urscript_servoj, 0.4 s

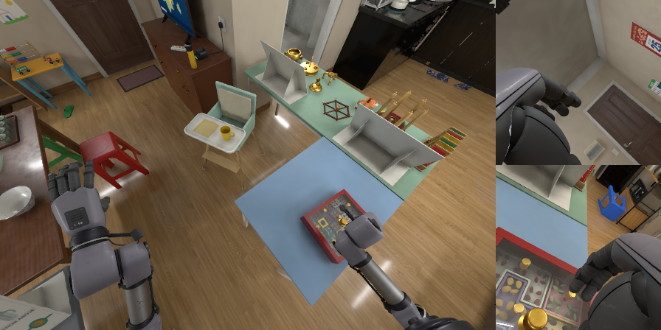R joints -37 33 130 -12 -97 102, 234 -468 155, 1 -3 -100, 12 -99 3, 41, tips 15 19 124, 23 74 125, 5 75 126, -12 41 60, -27 39 55. L joints -8 12 137 -27 -37 19, 483 344 449, 82 33 -46, -51 6 -86, 96, tips 15 12 123, 26 -105 124, 5 -106 125, -16 -106 122, -40 -102 103. Torso joints 549. Base. Camera 223 -15 863, 47 -11 -88, -23 -97 0
servoj([-0.6381, 0.5803, 2.2722, -0.2073, -1.6957, 1.7747]) # right
rq_move(147) # right
set_thumb([0.015, 0.019, 0.124]) # right
set_index([0.023, 0.074, 0.125]) # right
set_middle([0.005, 0.075, 0.126]) # right
set_ring([-0.012, 0.041, 0.060]) # right
set_little([-0.027, 0.039, 0.055]) # right
servoj([-0.1358, 0.2010, 2.3912, -0.4758, -0.6378, 0.3352]) # left
rq_move(0) # left
set_thumb([0.015, 0.012, 0.123]) # left
set_index([0.026, -0.105, 0.124]) # left
set_middle([0.005, -0.106, 0.125]) # left
set_ring([-0.016, -0.106, 0.122]) # left
set_little([-0.040, -0.102, 0.103]) # left
set_torso([0.549])
set_base([0.000, 0.000, 0.0000])

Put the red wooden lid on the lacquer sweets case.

servoj([-0.6837, 0.6465, 2.3231, -0.1631, -1.7228, 1.8337]) # right
rq_move(130) # right
set_thumb([0.015, 0.016, 0.124]) # right
set_index([0.023, 0.077, 0.125]) # right
set_middle([0.005, 0.078, 0.126]) # right
set_ring([-0.011, 0.040, 0.066]) # right
set_little([-0.027, 0.037, 0.060]) # right
servoj([-0.1358, 0.1978, 2.3919, -0.4761, -0.6382, 0.3318]) # left
set_base([0.000, 0.000, -0.0001])
